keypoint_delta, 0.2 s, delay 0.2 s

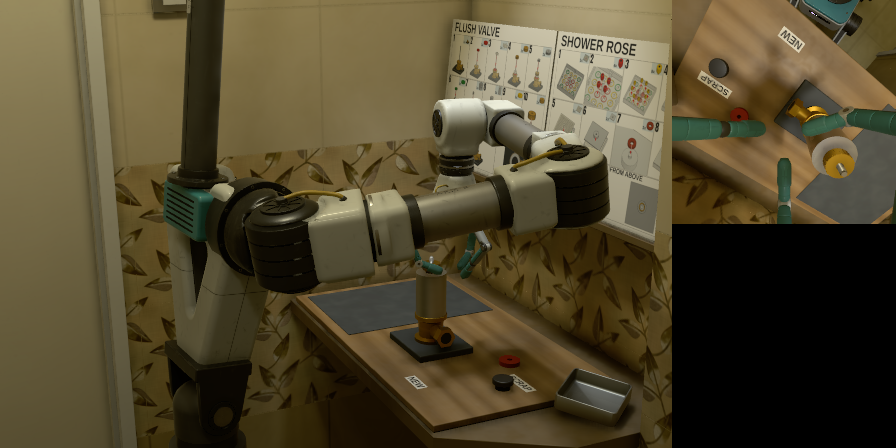R 199 570 1591, 0 100 0, -48 0 88, 42, tips 0 -27 168, 23 13 167, -23 14 167. Camera 727, -1 27 96, 100 2 0

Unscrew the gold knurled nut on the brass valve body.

R466478560497500500500499501t500500500i500500500m500500500
